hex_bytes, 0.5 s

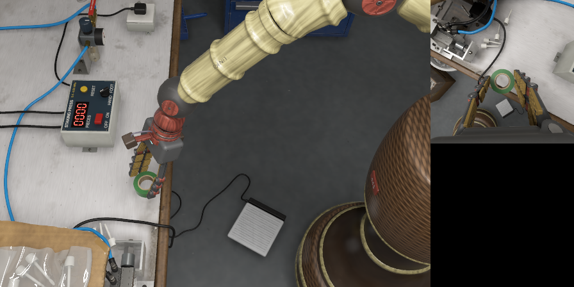R -138 991 526, -31 94 -17, -50 -1 86, 59. Camera 1849, 2 84 54, 100 -3 0

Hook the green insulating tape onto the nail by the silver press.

92D49590683180077B96A
